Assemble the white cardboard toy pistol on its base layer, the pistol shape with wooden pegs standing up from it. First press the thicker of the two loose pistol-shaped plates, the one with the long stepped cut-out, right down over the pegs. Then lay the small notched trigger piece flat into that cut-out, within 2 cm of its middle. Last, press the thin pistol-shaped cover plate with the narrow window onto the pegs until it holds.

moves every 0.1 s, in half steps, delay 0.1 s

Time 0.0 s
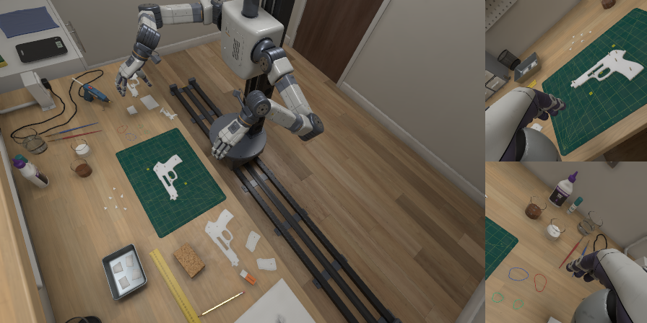C557 R411684451500600500418500442096t515488623i521606624m504606625r487607622l472604602e413656545 L511690388500600500582500558096t515512623i521394624m504394625r487393622l472396602e599686417

hold
Rm500498500
Ri498500500m500481499r500489501l500498501
Ri496500500m500456485r500458494l502476507
Ri495500500m502444462r502436467l506446496
Rm502457456r503447447l507438468
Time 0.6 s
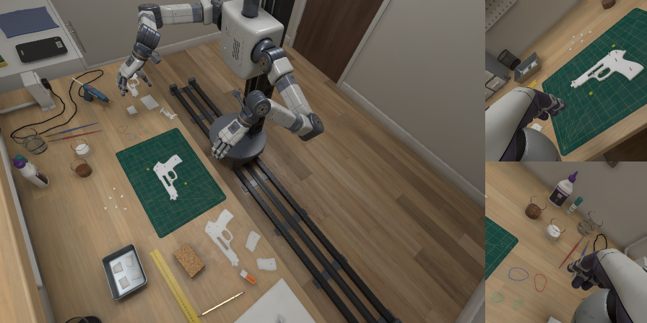C557 R411684451500600500418500442081t515488623i518606624m504563611r488565615l474579609e413656545 L511690388500600500582500558096t515512623i521394624m504394625r487393622l472396602e599686417

Ri498500500m502481467r502476454l504461454
Rr501496475l502487462
Rm500499493l500501484
Rt500501500i499499500m500500496r500500496l501500495
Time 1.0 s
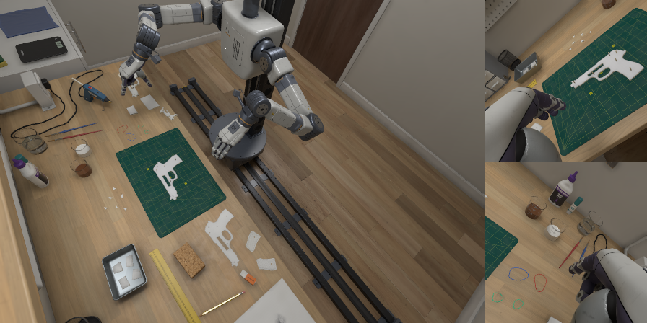C557 R411684451500600500418500442072t515488623i516605624m506544577r490540568l478539562e413656545 L511690388500600500582500558096t515512623i521394624m504394625r487393622l472396602e599686417

R493502514t500511501i499489501l501500497
R482506535t500512501
R469516561t500514499i500485496l500500499
R461524579t500512494i500487489
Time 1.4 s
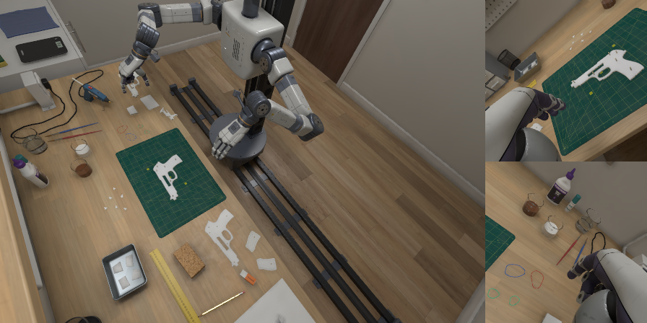C557 R408686457500600500418500442053t515500624i515592625m506544575r490540566l479539560e411658551 L511690388500600500582500558096t515512623i521394624m504394625r487393622l472396602e599686417

R455532589t500513486i501486483
R455536589t500511484i501489486
R455538589t501510488i502490493
R455540589t501512494i501490498
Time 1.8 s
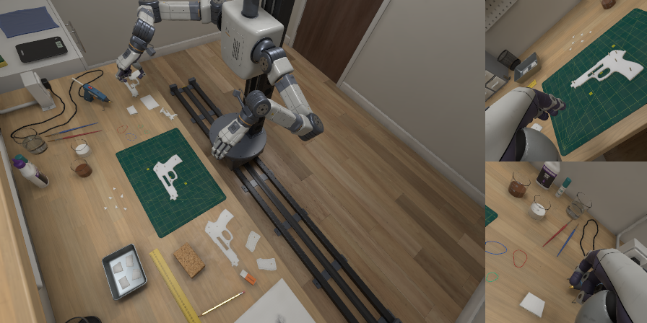C557 R399693475500600500418500442029t516515608i516576608m506544575r490540566l479539560e407662571 L511690388500600500582500558096t515512623i521394624m504394625r487393622l472396602e599686417

R455540589t501510498i500495500
R457542586500498500500t500504499i500495500
R457544586i500496500
R457544586t500499500
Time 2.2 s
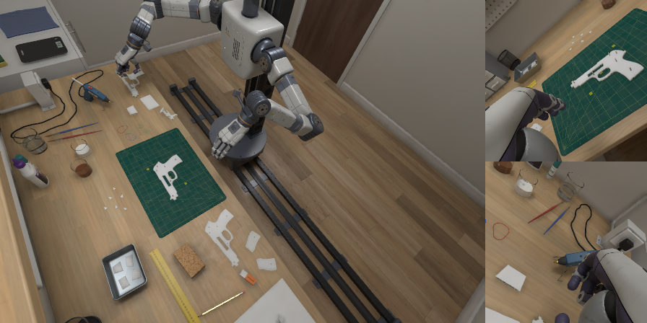C557 R390701493500600500419500441018t516523606i517568608m506544575r490540566l479539560e408666591 L511690388500600500582500558096t515512623i521394624m504394625r487393622l472396602e599686417

R457546586t500502500i500498500
R458546584t501504500
R458548584t500501500i500499500
R458548584t501502499i501496499m500500499r500500499l500500499
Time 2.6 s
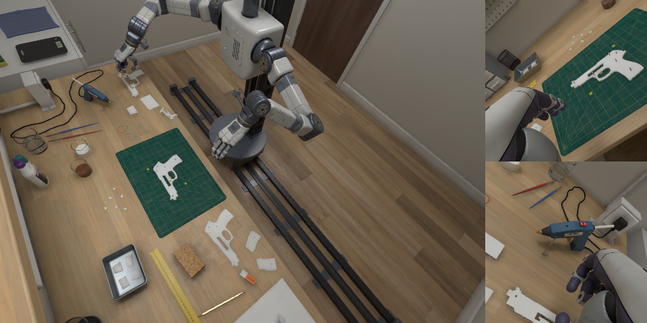C557 R381711510500600500419500441014t517526606i517567608m506544575r490540566l479539560e413668608 L511690388500600500582500558096t515512623i521394624m504394625r487393622l472396602e599686417

R461548579t500501500i500499500r500500501l501500500
R465544570t500503499i500497499r500500499l500500499
R474538554t500501500i499502500m500500501r500500501l501500500
R480528538m500500501
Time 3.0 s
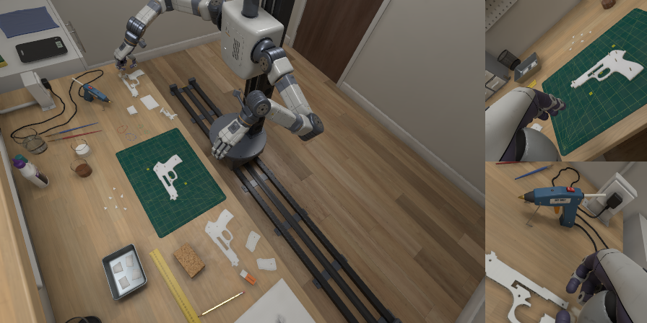C557 R374720525500600500419500442011t517528606i518565607m506544574r490540565l479539559e419669619 L511690388500600500582500558096t515512623i521394624m504394625r487393622l472396602e599686417

R489518521
R495510512
R499506504
hold
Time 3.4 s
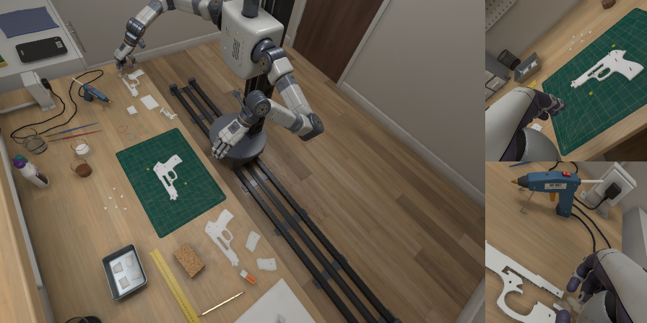C557 R373722528500600500419500442013t517527606i517567608m506544575r490540566l479539559e420669621 L511690388500600500582500558096t515512623i521394624m504394625r487393622l472396602e599686417

hold
R499502496
R493510481
R488522466
R486532460
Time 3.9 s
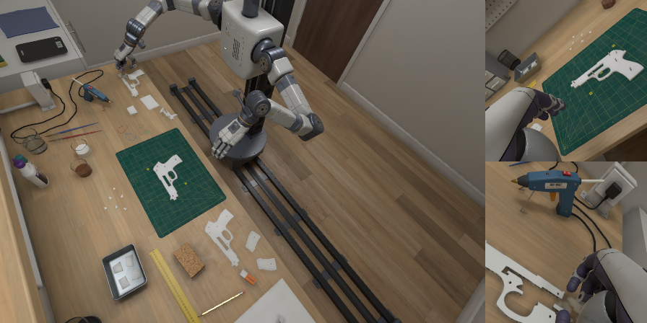C557 R372724526500600500419500442013t517527606i517567608m506544575r490540566l479539559e418671618 L511690388500600500582500558096t515512623i521394624m504394625r487393622l472396602e599686417

R487536462502500500500
R491536469
R492536475
R494534485
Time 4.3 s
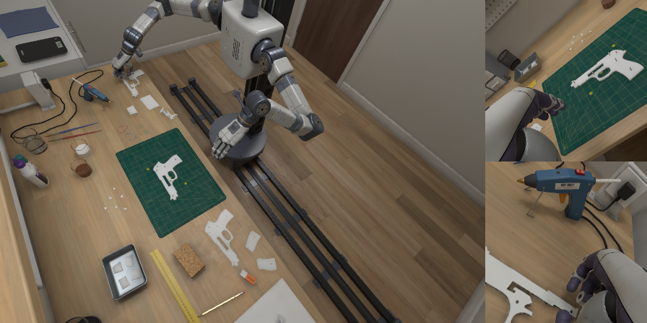C557 R370730519501600501419501441013t517527606i517567608m506544575r490540566l479539559e416674612 L511690388500600500582500558096t515512623i521394624m504394625r487393622l472396602e599686417

R498532490
R497524497
R500518500
R500512502
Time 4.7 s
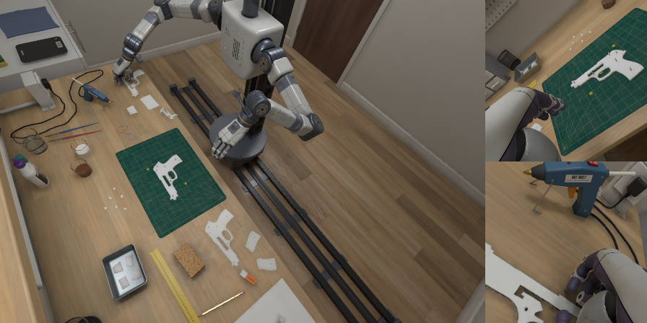C557 R369737517500600501419501442013t517527606i517567608m506544575r490540566l479539559e415677609 L511690388500600500582500558096t515512623i521394624m504394625r487393622l472396602e599686417

R500508500
R500504500
R500502500
hold
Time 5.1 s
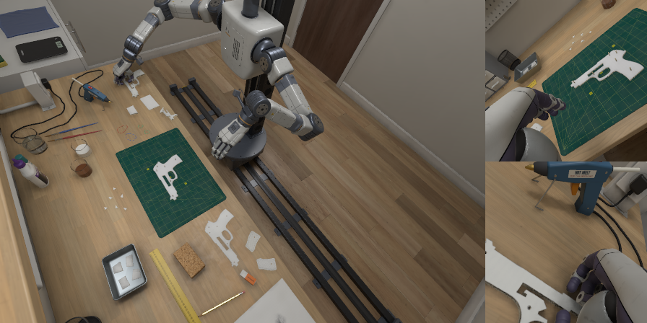C557 R369738517500600501419501442013t517527606i517567608m506544575r490540566l479539559e415677609 L511690388500600500582500558096t515512623i521394624m504394625r487393622l472396602e599686417

Rt501504500i501495500
hold
hold
Rt500502500i500495500
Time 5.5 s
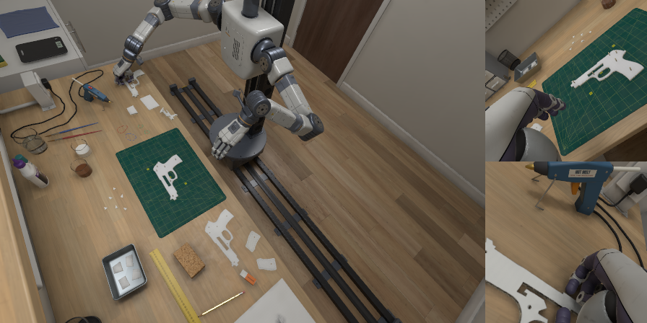C557 R369738517500600501419501442007t518531606i518562608m506544574r490540566l479539559e415677609 L511690388500600500582500558096t515512623i521394624m504394625r487393622l472396602e599686417

Rt500502500i500495500
Ri500495500
Rt500499500i500499499
Rt500501499i501498498m500500498r500500498l500500499
R500500500t500504498i501496497m500500497r500500497l500500497
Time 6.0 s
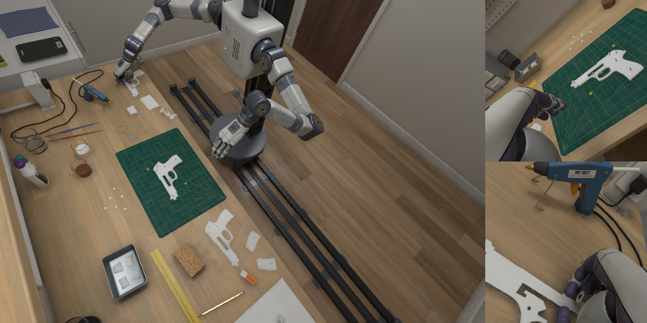C557 R369738517500600501419501442005t518531606i518559608m506544574r490540566l479539559e415677609 L511690388500600500582500558096t515512623i521394624m504394625r487393622l472396602e599686417

R500494500m500500497
R500486500t500505498i500495498m500500497r500500497
R500476500m500500497r500500497l501501497
R500470500m500500497
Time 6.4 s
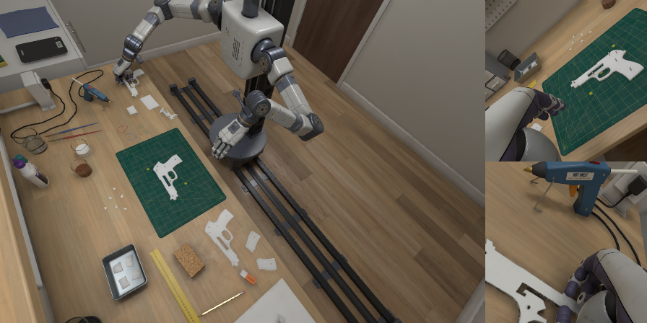C557 R369736517500600501419500442004t518532606i518560608m506544570r490540562l479539556e415676610 L511690388500600500582500558096t515512623i521394624m504394625r487393622l472396602e599686417

R500466500i501494498m500500497r500500497
R500466498m500500497r500501497l500500498
R500472500
R500480500m500500497r500501497l500500498
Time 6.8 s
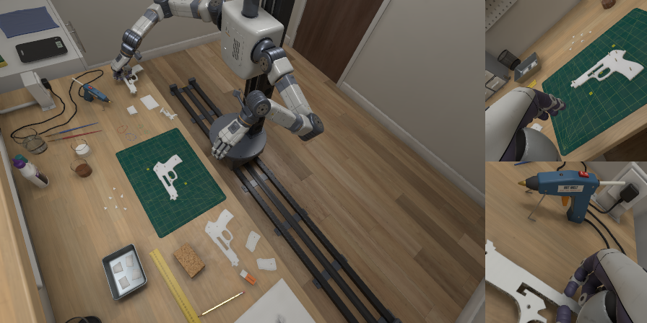C557 R369729517500600501419500442004t518533606i518560608m506544567r490540559l479540553e415674610 L511690388500600500582500558096t515512623i521394624m504394625r487393622l472396602e599686417

R500488500
hold
Rm500501498r500501499l500501499
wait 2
R500492500r499502499l500501499
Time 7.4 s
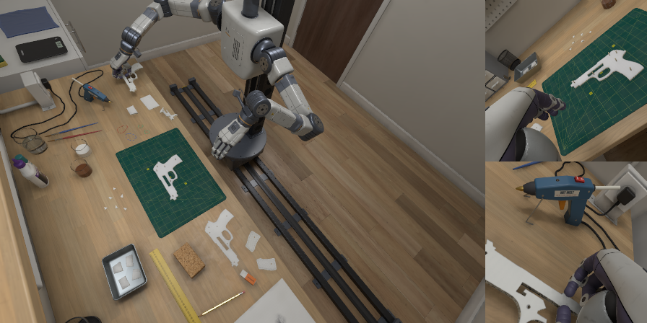C557 R369728517500600500419500442005t518533606i518560608m506545563r490541556l478541551e415674610 L511690388500600500582500558096t515512623i521394624m504394625r487393622l472396602e599686417

R500482500
R500464500
R500452500
R500462500
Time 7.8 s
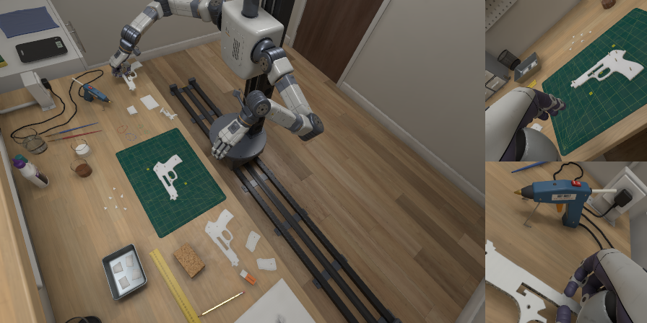C557 R369723517500600501419500442005t518533606i518560608m506545563r490543556l478542551e415672610 L511690388500600500582500558096t515512623i521394624m504394625r487393622l472396602e599686417

hold
R500500500
hold
hold
B500502501
